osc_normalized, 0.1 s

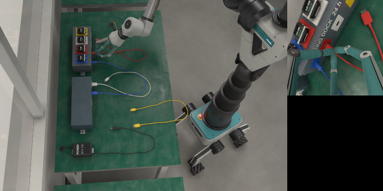R 551 -551 33, 57 -30 -76, -68 35 -64, 1, tips 0 -9 195, 6 -1 201, -6 0 201. Base. Camera 941 398 1544, -28 -35 -89, -85 52 6

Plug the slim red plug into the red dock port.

[0.010, -0.010, 0.001, 0.000, 0.000, 0.000, 0.71, 0.000, 0.006, -0.002, -0.007, -0.002, -0.003, 0.008, -0.002, -0.003, 0.000, 0.000, 0.000]
